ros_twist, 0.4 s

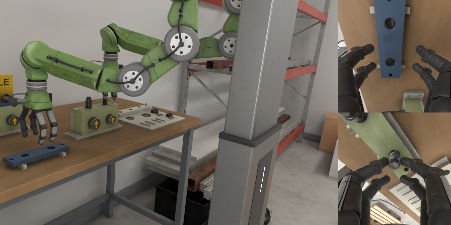R 500 42 142, 0 0 -100, 81 -59 0, 18, tips 19 -17 147, 18 17 147, -18 17 146, -18 -16 147. L 436 414 68, 0 0 -100, 100 0 0, 70, tips 18 44 147, 18 -42 147, -18 -42 147, -18 43 147. Base. Camera -428 957 426, 54 -80 -25, -81 -58 9

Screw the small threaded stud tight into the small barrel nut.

right_twist: {linear: {x: -0.013, y: 0.018, z: 0.001}, angular: {x: 0.00, y: 0.01, z: -1.32}}
right_gripper: {position: 0.000}
right_thumb: {thumb_x: 0.000, thumb_y: 0.041, thumb_z: -0.021}
right_index: {index_x: 0.000, index_y: -0.061, index_z: -0.034}
right_middle: {middle_x: 0.000, middle_y: -0.059, middle_z: -0.030}
right_ring: {ring_x: 0.000, ring_y: 0.060, ring_z: -0.033}
left_twist: {linear: {x: 0.000, y: 0.000, z: 0.000}, angular: {x: 0.00, y: 0.00, z: 0.00}}
left_gripper: {position: 0.070}
left_thumb: {thumb_x: 0.000, thumb_y: 0.000, thumb_z: 0.000}
left_index: {index_x: 0.000, index_y: 0.000, index_z: 0.000}
left_middle: {middle_x: 0.000, middle_y: 0.000, middle_z: 0.000}
left_ring: {ring_x: 0.000, ring_y: 0.000, ring_z: 0.000}
cmd_vel: {linear: {x: 0.000, y: 0.000}, angular: {z: 0.000}}
